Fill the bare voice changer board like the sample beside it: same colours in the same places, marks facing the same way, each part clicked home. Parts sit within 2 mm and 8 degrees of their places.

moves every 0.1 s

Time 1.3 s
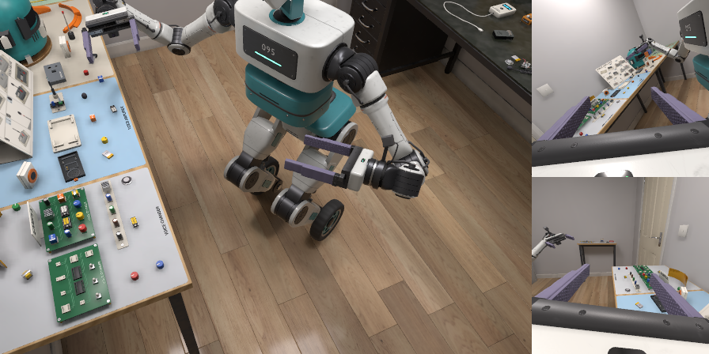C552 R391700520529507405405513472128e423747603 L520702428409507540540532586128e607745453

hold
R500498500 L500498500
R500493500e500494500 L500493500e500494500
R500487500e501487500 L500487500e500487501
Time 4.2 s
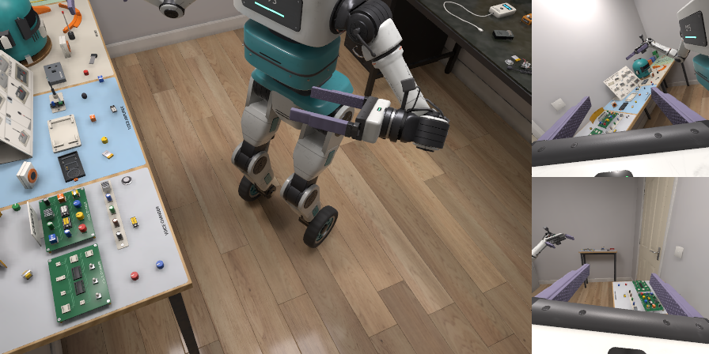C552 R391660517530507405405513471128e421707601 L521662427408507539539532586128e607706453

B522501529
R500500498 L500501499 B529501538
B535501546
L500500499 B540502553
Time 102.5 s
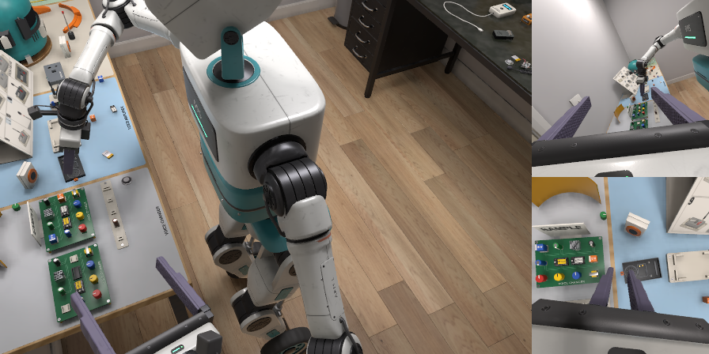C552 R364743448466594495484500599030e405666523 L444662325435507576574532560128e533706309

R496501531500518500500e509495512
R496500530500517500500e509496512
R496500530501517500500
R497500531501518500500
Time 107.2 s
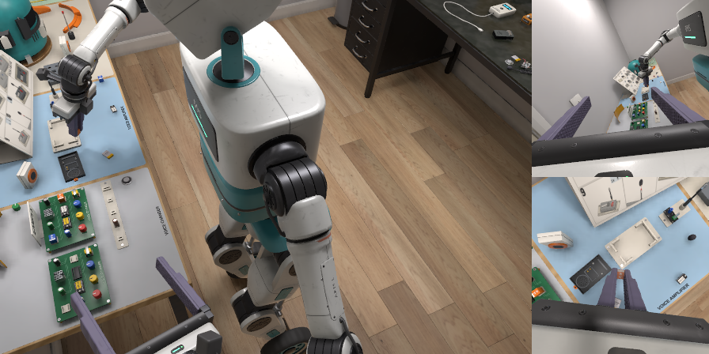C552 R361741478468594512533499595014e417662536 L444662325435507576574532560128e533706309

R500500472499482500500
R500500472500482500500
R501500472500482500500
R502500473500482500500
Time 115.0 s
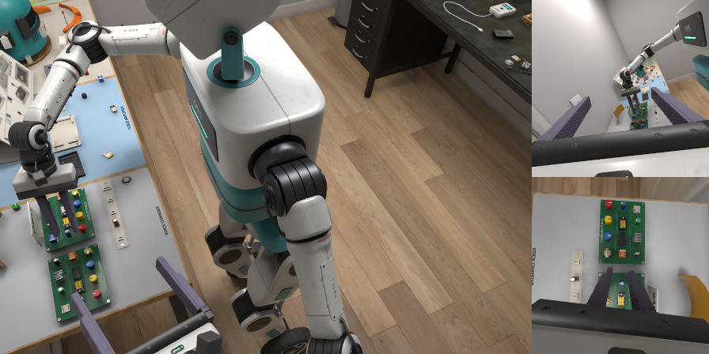C552 R377743397509594466404499473033e391669492 L444662325435507576574532560128e533706309

R484499551500513499500
R484501551500512500500
R484501552501512500500
R484501552501513499500
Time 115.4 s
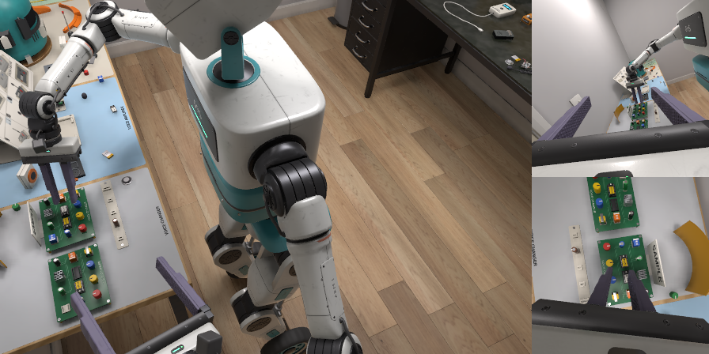C552 R370743420502594465400499492033e398667512 L444662325435507576574532560128e533706308

R484501551500513499500
R485500551500513500500e522491534
R486500552501513500500
R487500552501512500500
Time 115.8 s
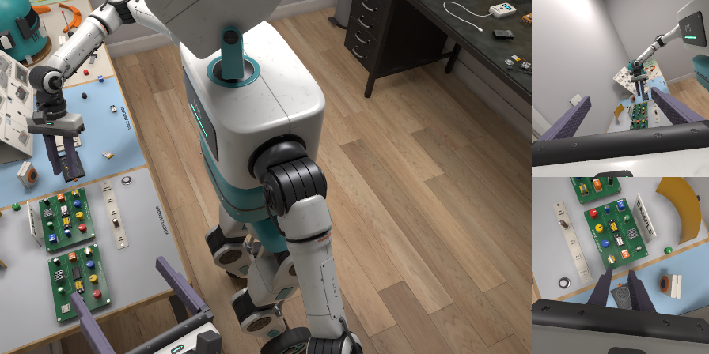C552 R364743444495594465401500513033e408664527 L444662325435507576574532560128e533706309

R488500553500512500500
R489500553500513500500
R490501553501513500500
R491500553501513500500
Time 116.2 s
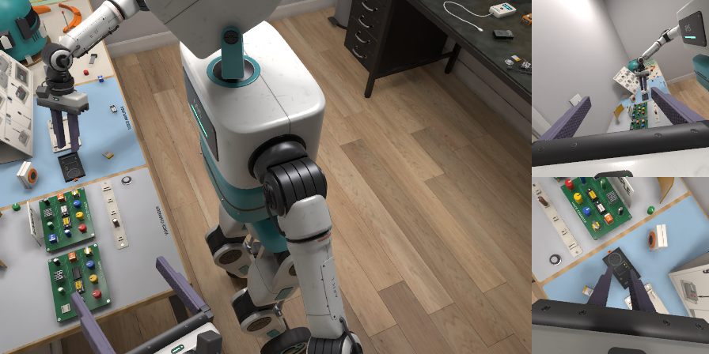C552 R359743467489594467405500532033e420661539 L444662325435507576574532560128e533706309

R492500553500513500500
R493500554500513500500
R495500554500513500500
R496501553500513500500
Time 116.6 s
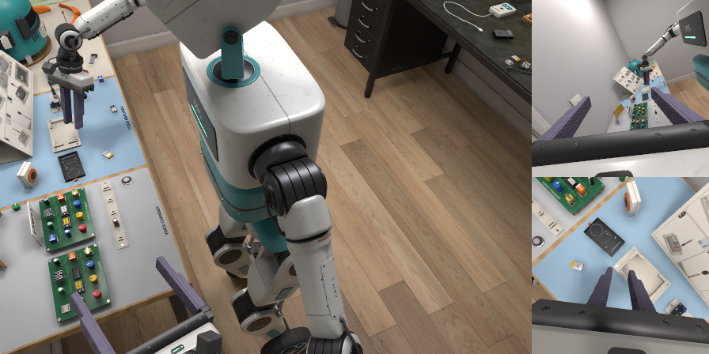C552 R357743491482594470413500550033e432657546 L444662325435507576574532560128e533706309

R497501553501512500500
R498500554501512499500
R499500554500513499500e518496508
R500500554500513500500e516498507
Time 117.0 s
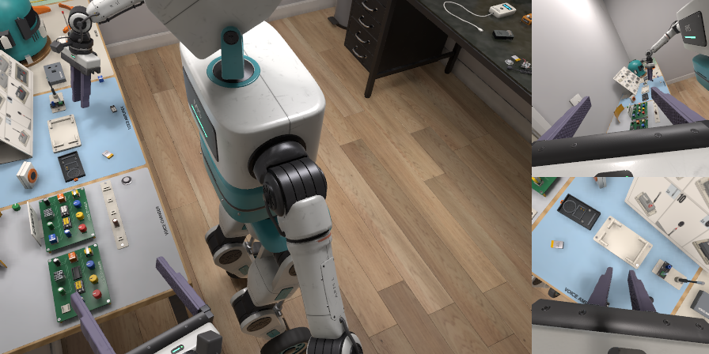C552 R356743515478594474425501566033e440655549 L444663325435507576574532560128e533706309

R500500554501513500500e515498505
R500500554501513500500
R501501554500513500500
R500502554500513500500
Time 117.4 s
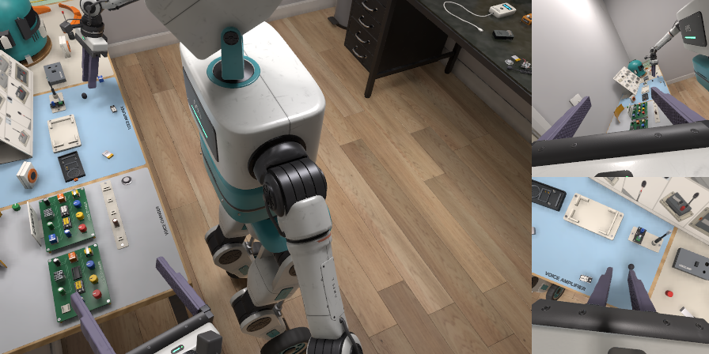C552 R356743536473594478437500578033e445654551 L444663325435507576574532560128e533706309

R500506551501512500500
R500512543501511500500
R500517532501509500500
R500519519501505500500
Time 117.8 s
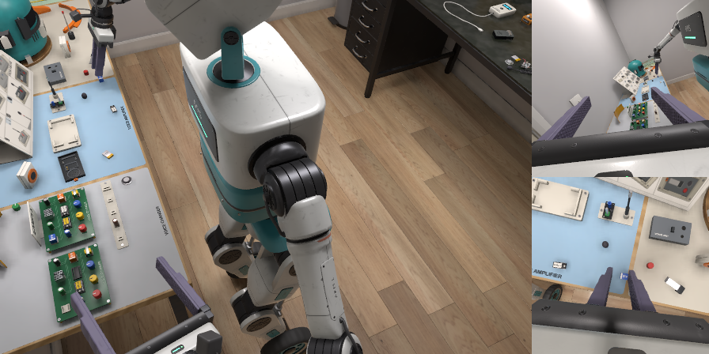C552 R357748559470594484454500589033e444654550 L444662325435507576574532560128e533706308

R500515508501502500500
R500507503
hold
hold
hold
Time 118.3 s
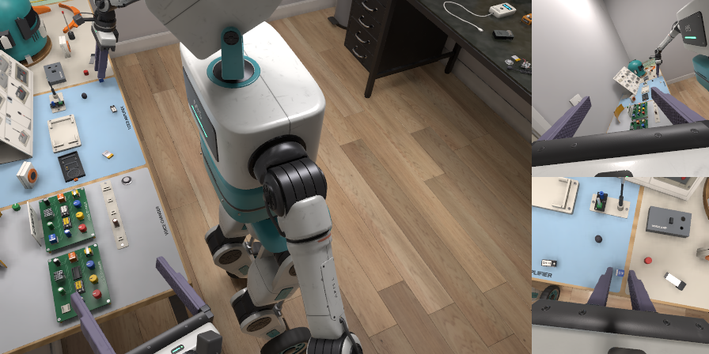C552 R357752561470594485455500589033e442655550 L444662325435507576574532560128e533706308

hold
R499511499500501500500
R498520499499501500467
R498514499
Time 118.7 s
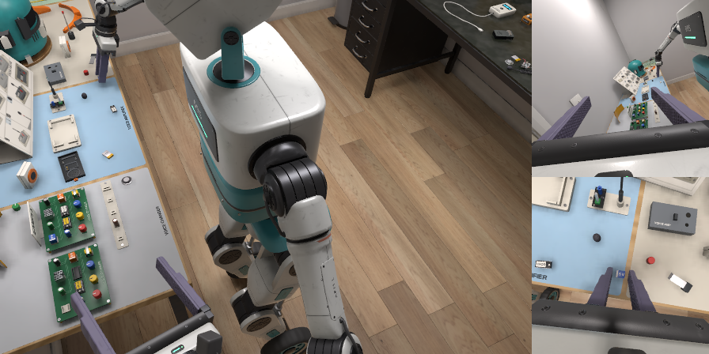C552 R357757560470594484456501590033e439656549 L444662325435507576574532560128e533706308

R499504500
hold
hold
hold
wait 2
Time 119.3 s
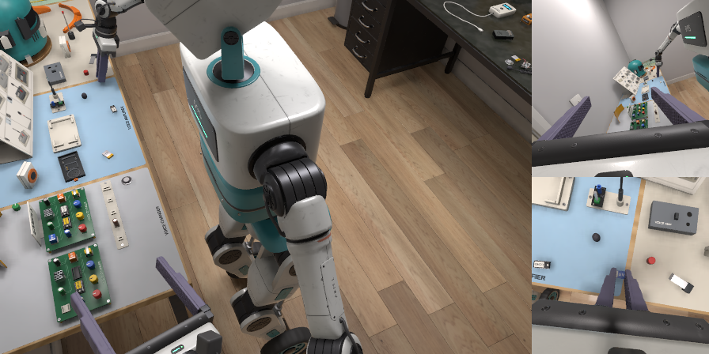C552 R356757560470594485456500590017e438657549 L444662325435507576574532560128e533706308

R500487499
R500474496
R501467484
R501467471500501500500e521494507
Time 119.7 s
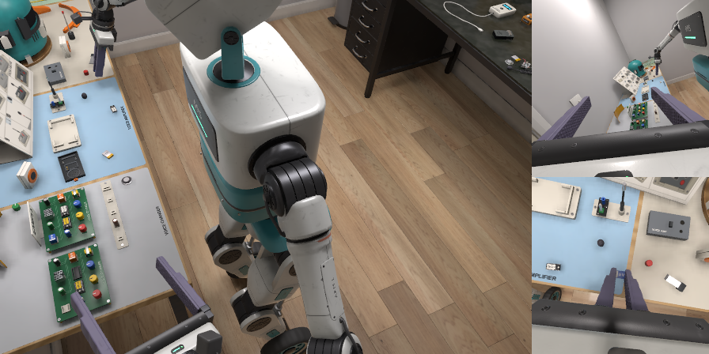C552 R356748557469594485456500590017e444654550 L444662325435507576574532560128e533706308

R501477459
R502489451
R502497448
R501499448
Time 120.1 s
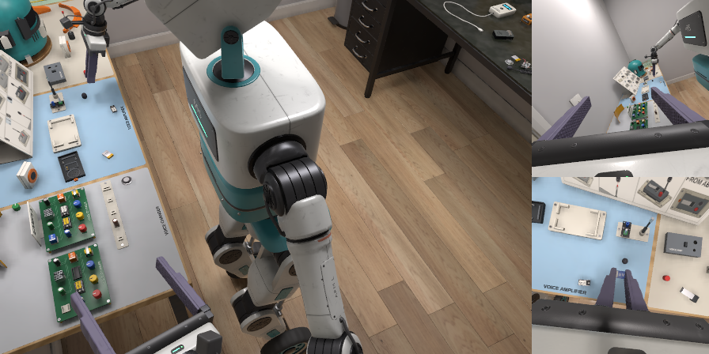C552 R357741537469594486457499590017e448652551 L444662325435507576574532560128e533706309

R501501447
R502501447
R502500448
R502500448
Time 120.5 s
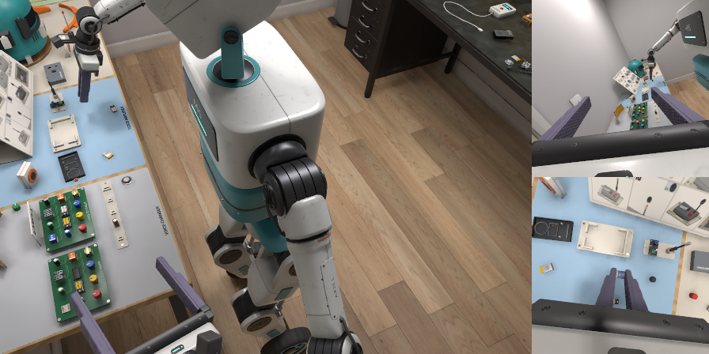C552 R357741514469594485457500590017e443653550 L444662325435507576574532560128e533706309

R502500448
R502500447499501500500
R503500448
R503500448
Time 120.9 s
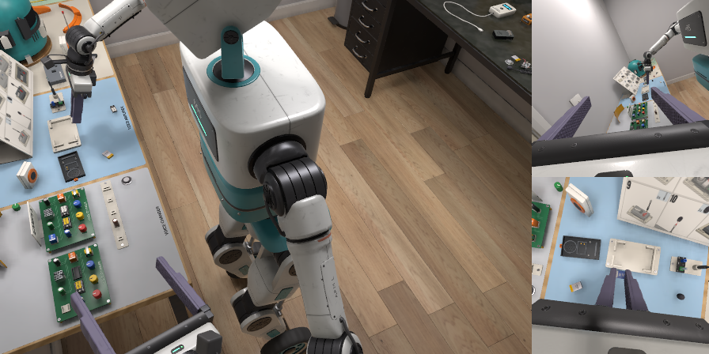C552 R358741490469594485457500590017e434656547 L444662325435507576574532560128e533706309

R504500448
R505500448
R506500448e468511477
R506500448
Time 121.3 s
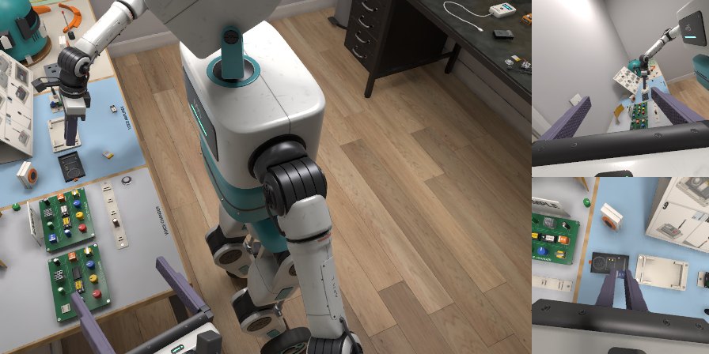C552 R359741467469594485458500591017e420662539 L444662325435507576574532560128e533706309

R506500448
R508500448500501500500
R509500448
R509500448
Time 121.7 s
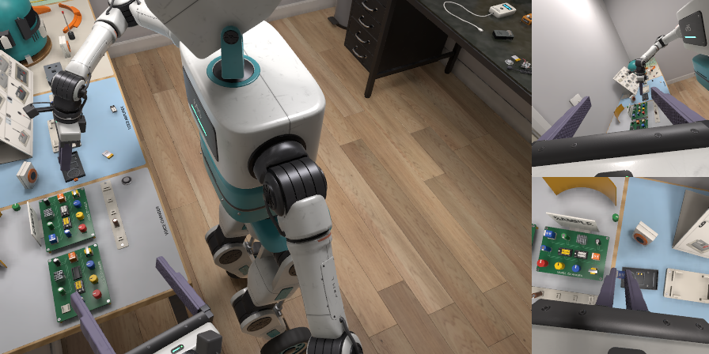C552 R362741444469594486458500591017e406668524 L444662325435507576574532560128e533706309

R509500449e474507458
R510499449
R511499449
R512500450
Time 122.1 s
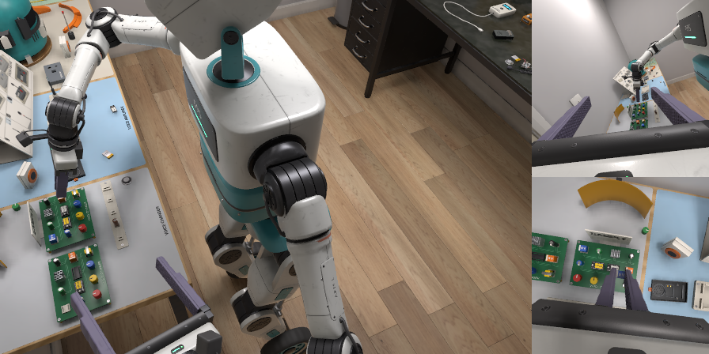C552 R366741421469594486458500591017e395671505 L444662325435507576574532560128e533706309

R513500450
R513500449
R514500449
R514500450e497501450
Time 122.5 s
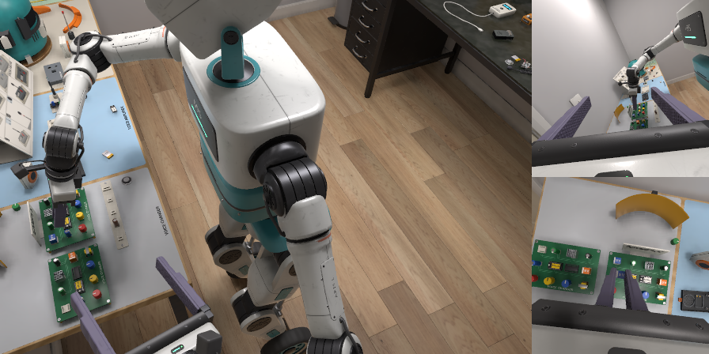C552 R372741398469594486458500591017e391675483 L444662325435507576574532560128e533706309

R514500450499501501500
R514500450
R514500450
R514499450
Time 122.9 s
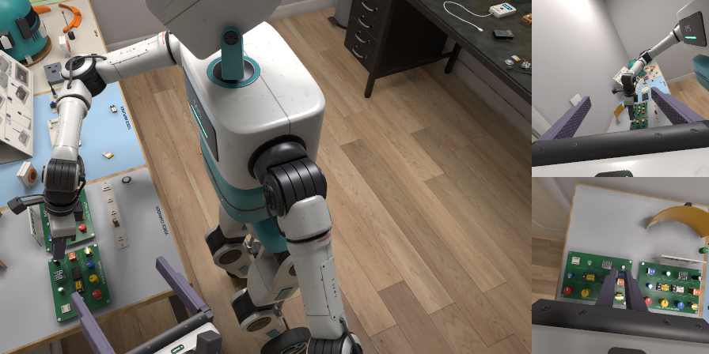C552 R378741376469594486460500591017e392675460 L444662325435507576574532560128e533706308

R514501450
R514504451
R512510458
R509516467
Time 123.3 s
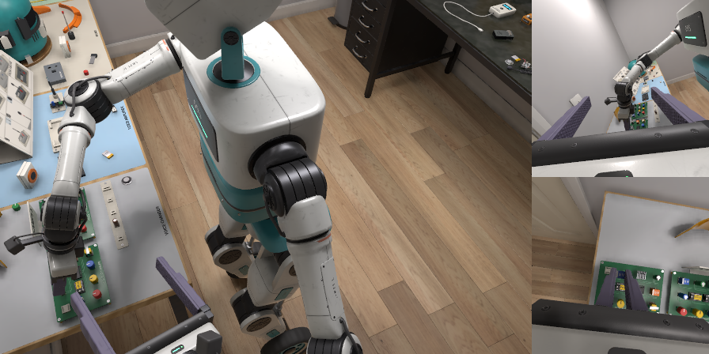C552 R383743355469594486460500591017e401676439 L444662325435507576574532560128e533706308

R505520481499500500500
R501520493500500500500
R500513499
R500504500
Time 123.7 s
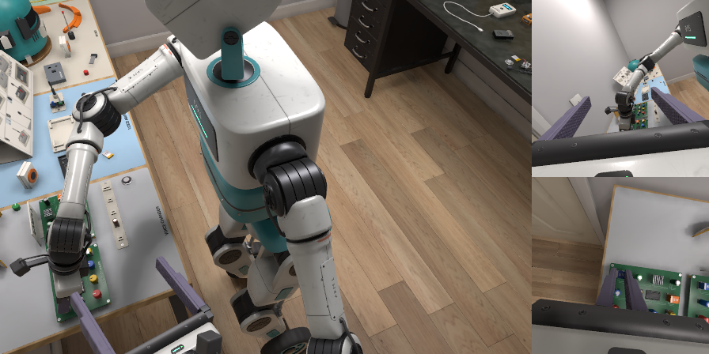C552 R385751349469594486460500591017e405679433 L444662325435507576574532560128e533706308

hold
hold
R500502500
R500504501
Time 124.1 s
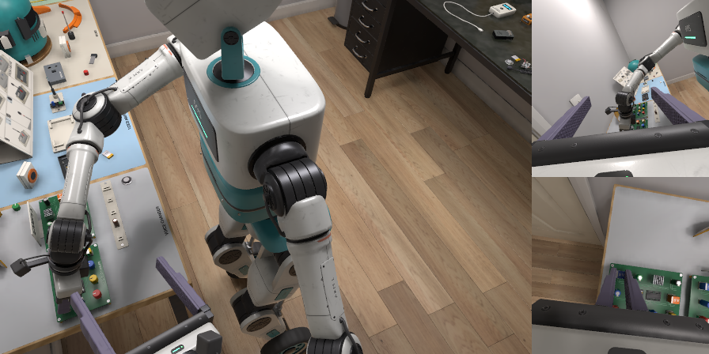C552 R385752349469594486460500591017e405679433 L444662325435507576574532560128e533706308

hold
R500502500
R500504500
R501506500
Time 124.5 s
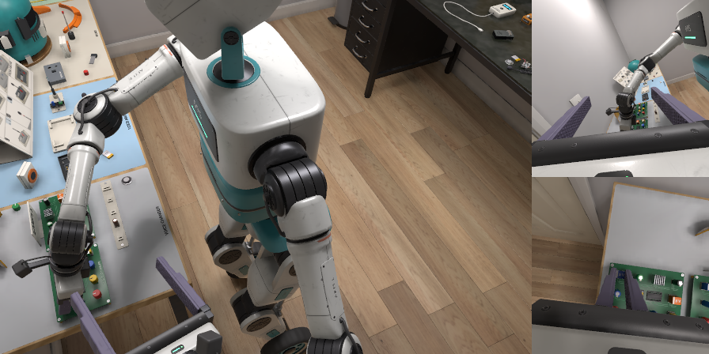C552 R385753349469594486460500591017e405680433 L444662325435507576574532560128e533706308

R500504500
hold
hold
R500508501
R500514502
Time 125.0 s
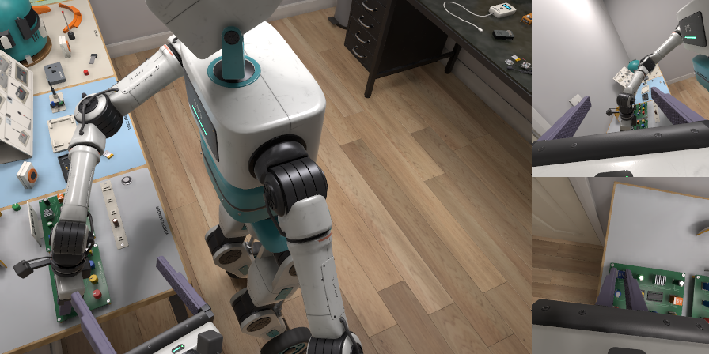C552 R385753349468594486460500592017e406680433 L444662325435507576574532560128e533706309

R501520503500500500500
R501524503
R501525503
R501523503
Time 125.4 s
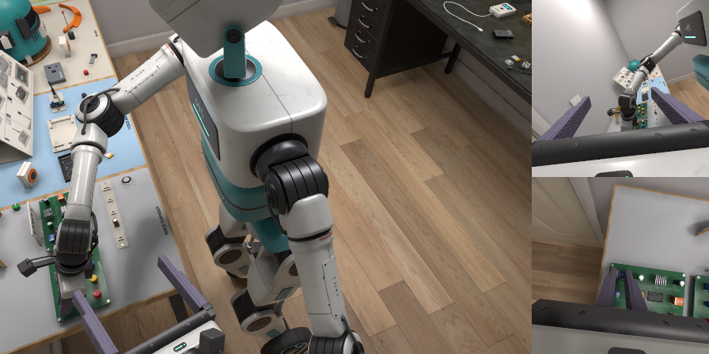C552 R385754349466593484460500591017e406681434 L444662325435507576574532560128e533706309

R501517502
R500510502
R500506501
R500503500
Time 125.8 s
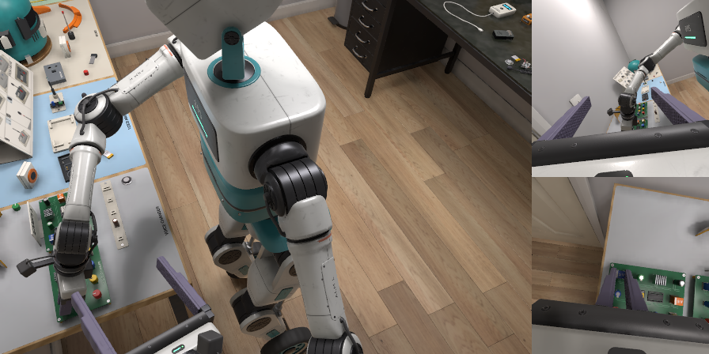C552 R385754349466593485460500591017e405681434 L444662325435507576574532560128e533706308

R500502500
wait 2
R500500500
R500499500
R500498500
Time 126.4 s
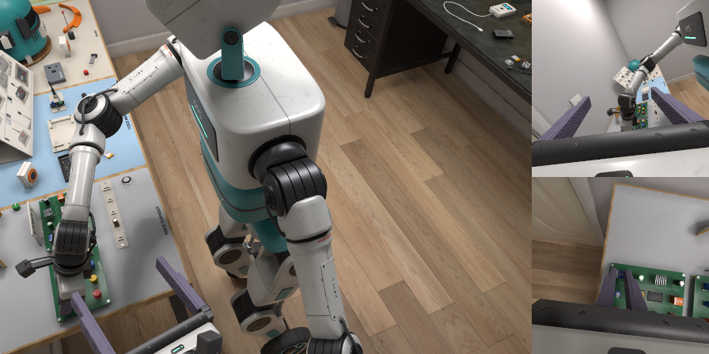C552 R385754349467593485460500591017e405681434 L444662325435507576574532560128e533706308

hold
hold
R500498500501500499510
R500498500501500499508
hold
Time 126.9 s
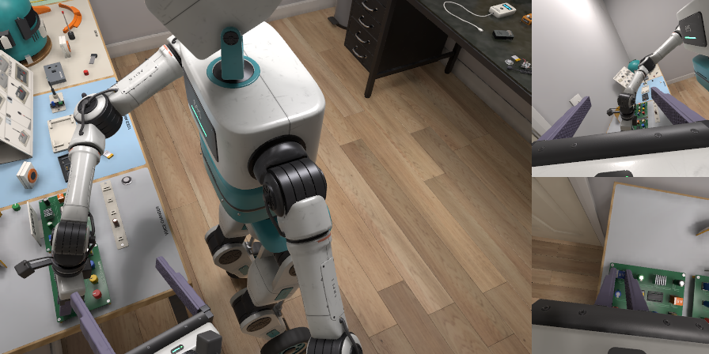C552 R385753349467593486460500591027e406680434 L444662325435507576574532560128e533706308

hold
hold
hold
R499493503500501500504
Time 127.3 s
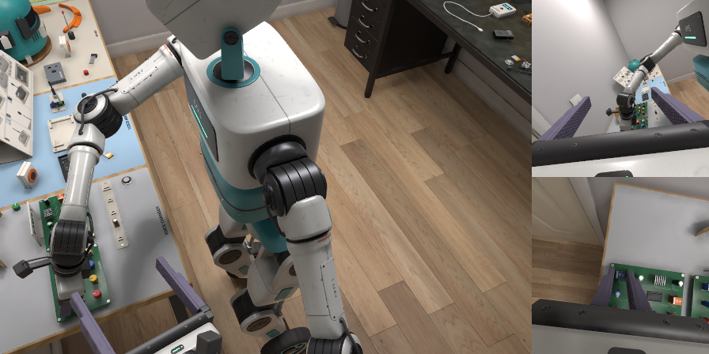C552 R385753350468594486460500592025e406680433 L444662325435507576574532560128e533706308

R498478508500503500500
R494473520500505499500
R489481537500509499500
R486491548500512499500
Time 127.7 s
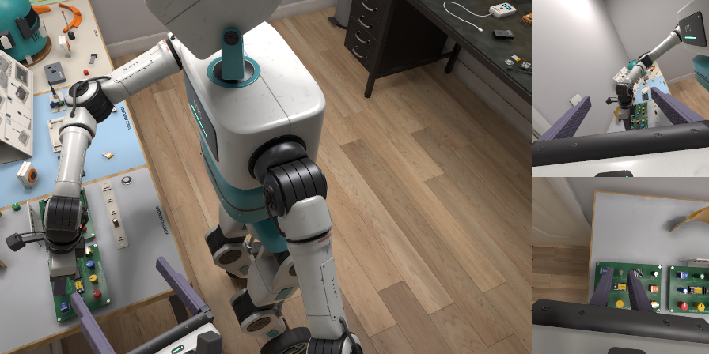C552 R382743361467594489470500595029e399676441 L444662325435507576574532560128e533706308

R486496551500513499500
R486499551501513499500
R486501551501513499500
R486502552501513499500
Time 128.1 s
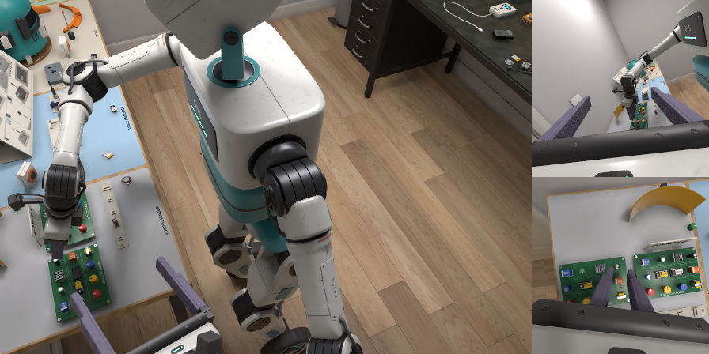C552 R376743384467594495489501599029e393677460 L444662325435507576574532560128e533706309

R486501552501512499500
R487501552501512499500
R488501552501513500500
R490500552501513500500
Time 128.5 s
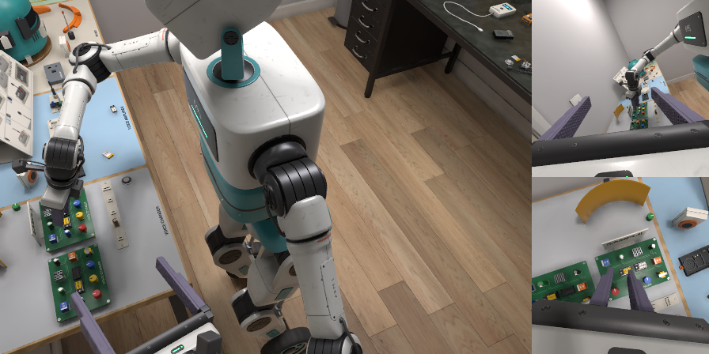C552 R370743408467594502508500600029e391677479 L444662325435507576574532560128e533706309

R491500552500512499500
R492501552500512499500e505494542
R494501553501513499500
R496500552501513499500
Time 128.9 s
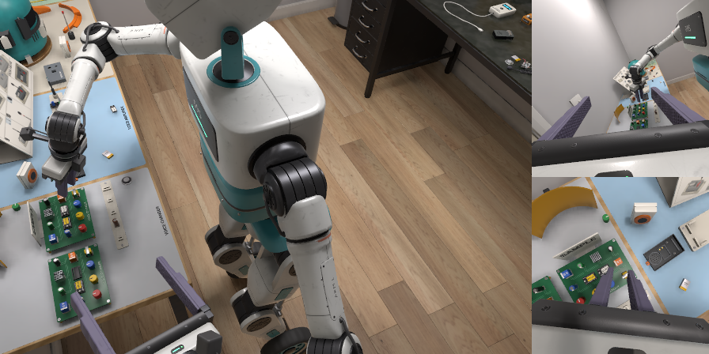C552 R368743431469595508527500596029e394676498 L444662325435507576574532560128e533706309

R497500552500513499500
R498500553500512499500
R499500553501512499500
R501500553501513499500
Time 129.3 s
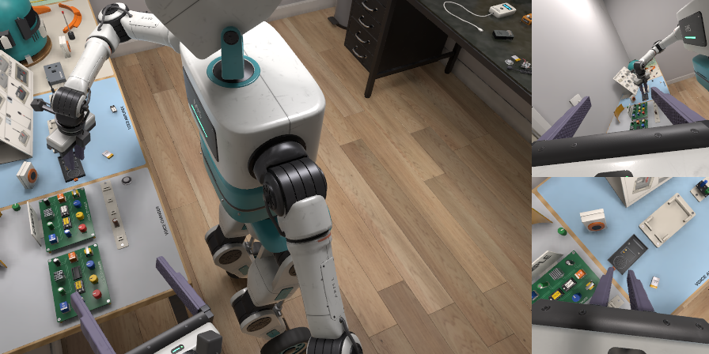C552 R368743455472595514545500589029e402673516 L444662325435507576574532560128e533706309

R502501553500513499500
R503500553500512500500
R504500553500512500500
R505500553500513499500
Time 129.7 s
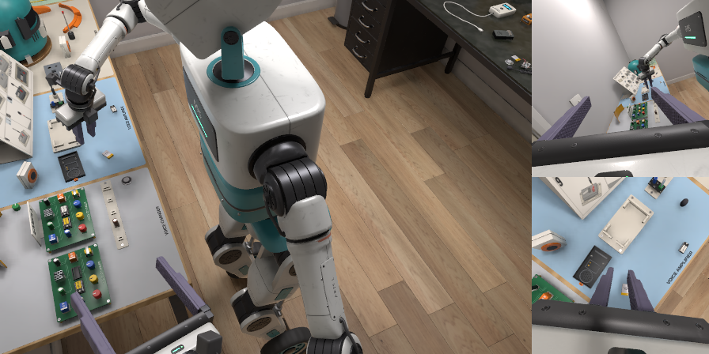C552 R370743478476595518561501579029e414668532 L444662325435507576574532560128e533706309

R505500553500513499500
R505500552500512500500
R506500552500512500500
R505501553500513499500
